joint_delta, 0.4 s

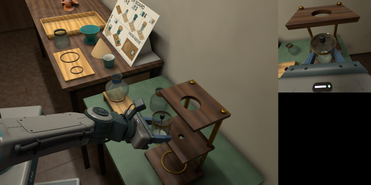R joints 82 49 81 133 28 -21 103, 582 -63 976, 84 22 -50, 26 -97 1, 57. Torso joints 463. Base. Camera 421 -467 1507, 15 73 -67, 99 -16 5

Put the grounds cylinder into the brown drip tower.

R477501488483505500498491 B500500500
